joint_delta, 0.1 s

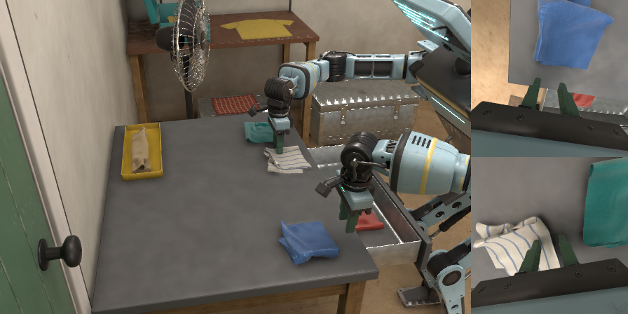R joints 122 29 -83 73 -93 93 -137, 637 -194 778, -1 3 -100, -1 -100 -3, 34. L joints 143 46 -105 87 106 -85 39, 589 279 841, -1 -10 -100, 0 -100 10, 33. Torso joints 252. Base. Camera 982 1066 1554, -13 -84 -53, -99 17 -2

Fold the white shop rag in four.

L487462503403486480444500 B500500500
